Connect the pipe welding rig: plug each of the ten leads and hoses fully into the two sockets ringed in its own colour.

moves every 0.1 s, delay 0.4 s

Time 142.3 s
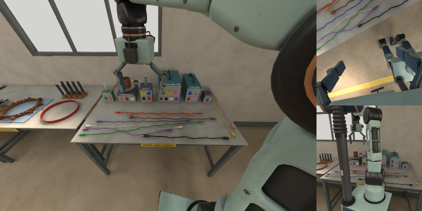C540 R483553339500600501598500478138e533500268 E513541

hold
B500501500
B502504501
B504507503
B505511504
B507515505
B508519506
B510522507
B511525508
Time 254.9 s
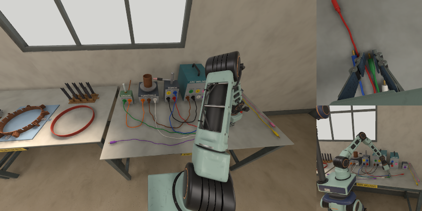C545 R636665370540591513531500405024e553539336 E496546

R493503498
hold
hold
R498503499499500500477
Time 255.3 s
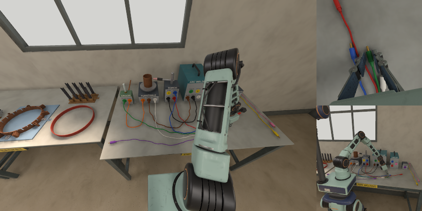C545 R631665369540590514531501405024e550536335 E496546

hold
hold
hold
hold
hold
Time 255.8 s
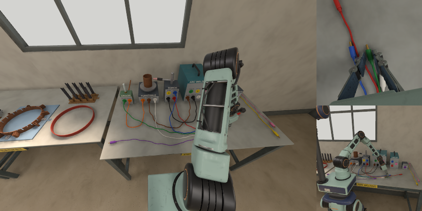C545 R630666368541590513530501405021e549536335 E496546

hold
hold
R499496501500499501500
R497488503500498501500
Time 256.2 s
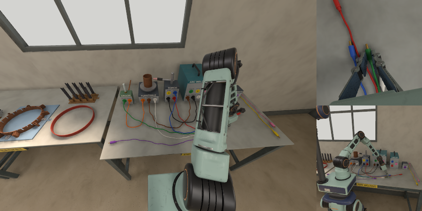C545 R629666368541590513530500405015e549536336 E496546

R492475508500493500500
R484465514500488500500
R475462522500482500500e483473480
R466463530499476500500
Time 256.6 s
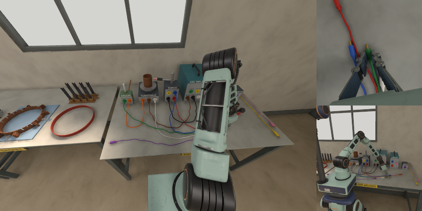C545 R629666368540591513531500405014e549536335 E496546

R458470537500471500500
R454478540500469501500
R452482542500469501500
R450482543500468501500
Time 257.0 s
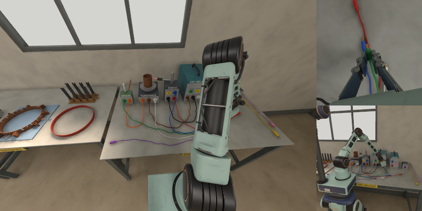C545 R620650376536591522551500414014e542523326 E496546

R449483543501467500500
R452484542501468501500
R455488542500471501500
R461494539500475501500
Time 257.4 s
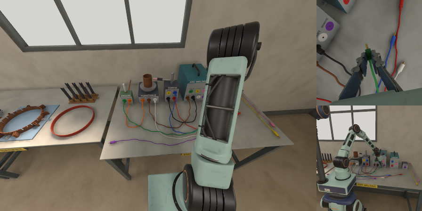C545 R603641391525591533580500441014e542518320 E496546

R470503534501480501500
R481509527501487501500
R490510519501493500500
R495508512501497500500
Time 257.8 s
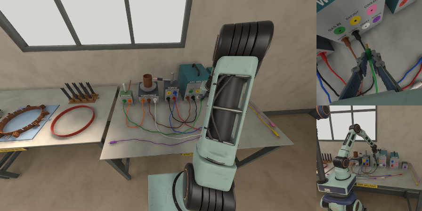C545 R582634409507591541599500484014e544518319 E496546

R499504505
R500502501500500500500
hold
hold
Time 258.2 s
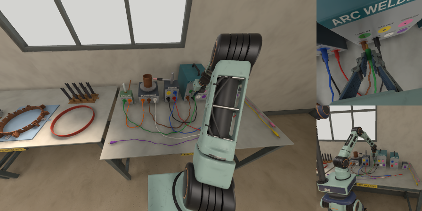C545 R572637422498591542600500506014e547524326 E496546

R502499503
R503499507
R502500508
R500500507
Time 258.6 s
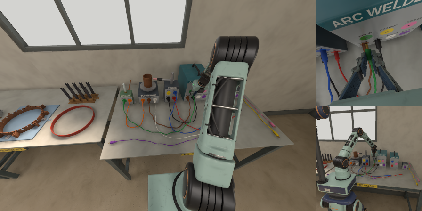C545 R572638423497591542600500507014e547525326 E496546

R499500506501499500500
R499500507
R500500509
R499499511
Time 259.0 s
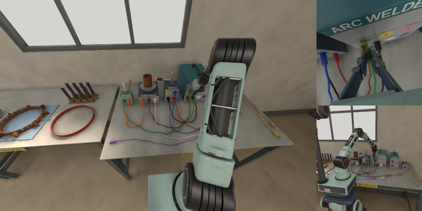C545 R573638425497591542600500506014e547526328 E496546

R498500514502500500500
R498500513503501500500
R497499514504501500500
R497498517505500500500
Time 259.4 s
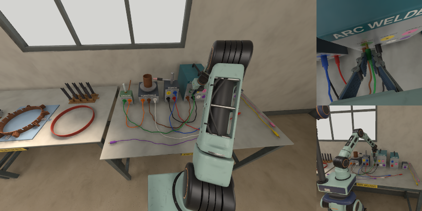C545 R573638429497591542600500507014e548529330 E496546

R497497518
R497497518
hold
hold
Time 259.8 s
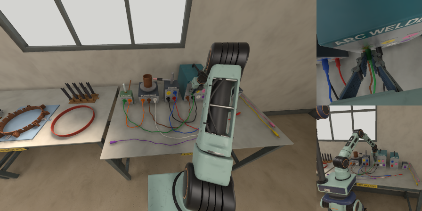C545 R573638431497590543600500507014e548529331 E496546

R498499508502500500500
R500500502499500500512
R500501500
hold
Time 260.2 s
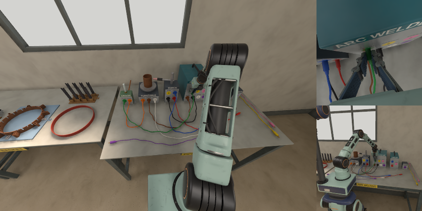C545 R572638432497590543600500507014e548530332 E496546

hold
R500498499
R501495497
R502490492500502500500
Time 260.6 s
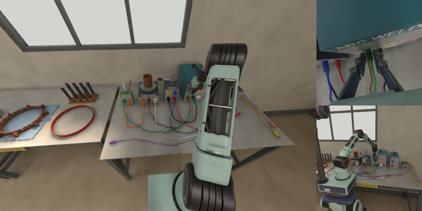C545 R573638431497591542600500507027e547530331 E496546

R504482481500505500500
R506478469500510500500e485473477
R512481457500517500500
R518491450499523500500
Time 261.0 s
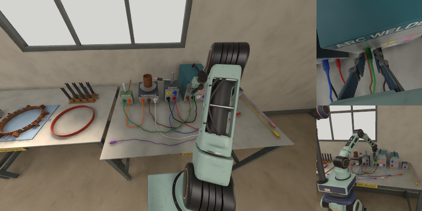C545 R573636430497590543600500507027e548529330 E496546

R525504450499527500500
R529515451499530500500
R531522450499533500500
R531522452499533499500
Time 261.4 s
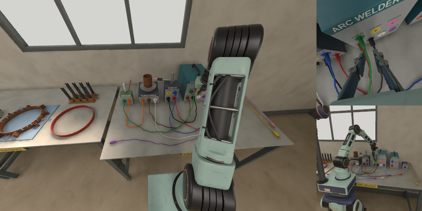C545 R578629412507590543598501482027e540516318 E496546

R531524452498533499500
R531524452499533500500
R532524451499534500500
R532523452499533499500
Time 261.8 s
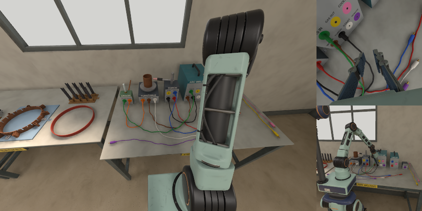C545 R589635394523590536583501445027e535514315 E496546

R527520458499529499500
R524517464499525499500
R517512473499518500500
R510507484500510500500
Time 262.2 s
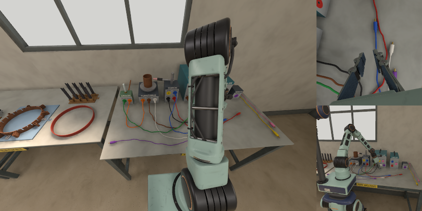C545 R604647370538591518541501409027e527520323 E496546

R504503493500505500500
hold
hold
R500500500
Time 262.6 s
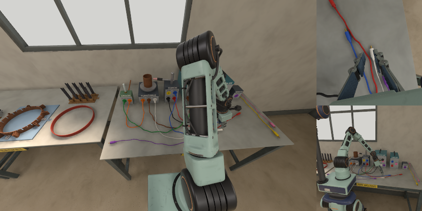C545 R611652359541591507516500401027e526525329 E496546

R501501500
R505504501
R510509502
R514517503
R515523503500500500497
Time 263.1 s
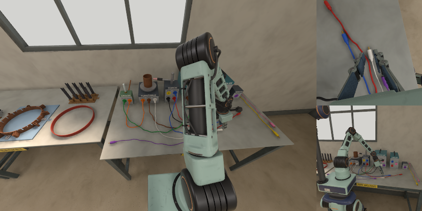C545 R612652358542591506513500401027e526526330 E496546

R509523502
R503520501
R500514500
R500508500
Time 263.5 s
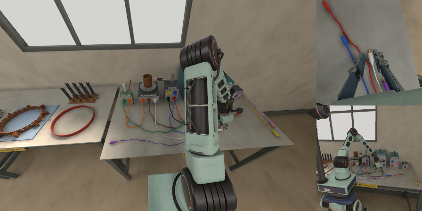C545 R616656359542591506514500401027e531529332 E496546

R500503500
hold
hold
hold
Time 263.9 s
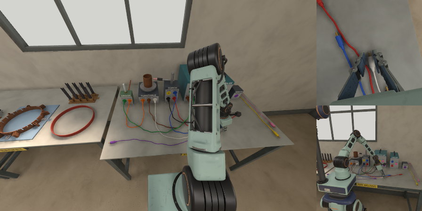C545 R618665359542591506513500401024e537534336 E496546

R498501500
R495501499
R490501498
R486501498
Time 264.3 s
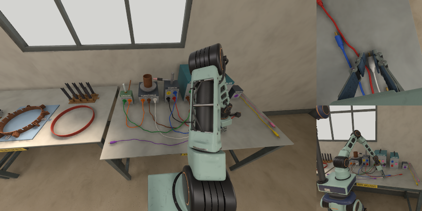C545 R618666359542591506514500401023e538534336 E496546

R487501499
R491501499
hold
hold
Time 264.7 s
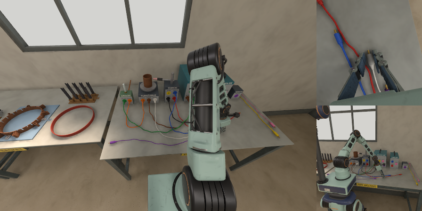C545 R615666359542591506513500401024e535533336 E496546

hold
R499501500499500500477
hold
hold
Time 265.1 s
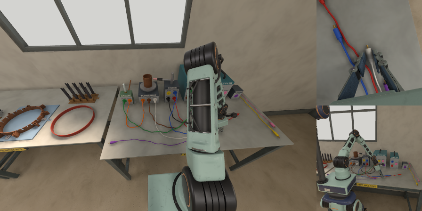C545 R612666359542591506513500401024e533533335 E496546

R501500500
hold
hold
hold
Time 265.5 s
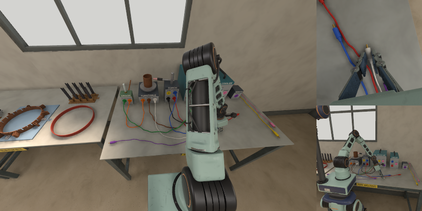C545 R612666358542591505513500401015e532533336 E496546

hold
hold
hold
R500495501500499500500
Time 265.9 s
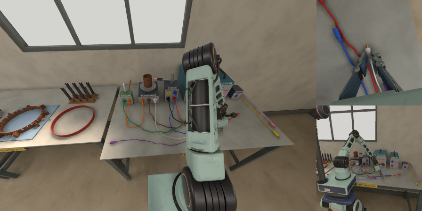C545 R612666358542591505513500401014e533533336 E496546

R499488504500497500500
R496476512500491500500
R494467520500484500500
R491465531500476500500
R488468540500470501500
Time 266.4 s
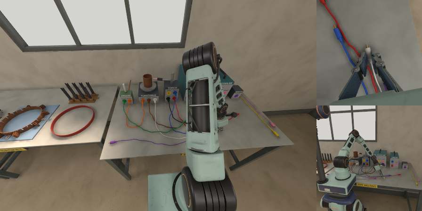C545 R612665359542591506515500401014e532533335 E496546

R487473546500468501500e519481478
R486478548501467500500
R485480549501466500500
R485479550501466501500
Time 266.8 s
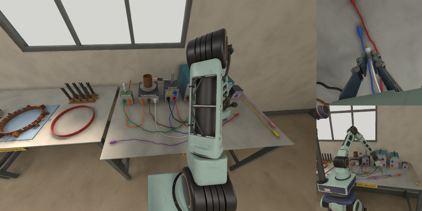C545 R608649372537591520548499412014e534521324 E496546

R485481550501466501500
R485482550501466501500
R486486546501469501500
R488492542501472501500
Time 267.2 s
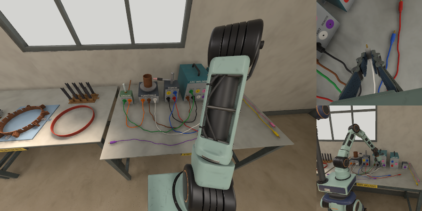C545 R603641390526591533580499440014e541517320 E496546

R490506534501479501500
R493519525501486500500
R495530518501492500500
R497535513500496500500
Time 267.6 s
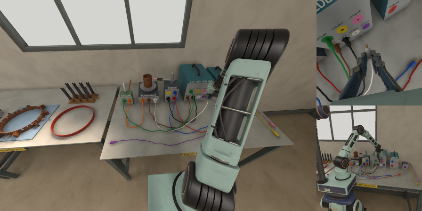C545 R597634411507591541599500484014e554520319 E496546

R498536511500497500500
R499532510501497500500e506522514
R500523507e504516510
R499514504e503510506
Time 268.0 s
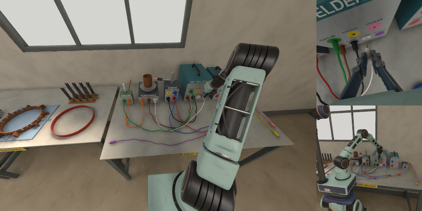C545 R594642421499591542600500503014e561529325 E496546

R500506501500500500500
hold
R500500500
hold
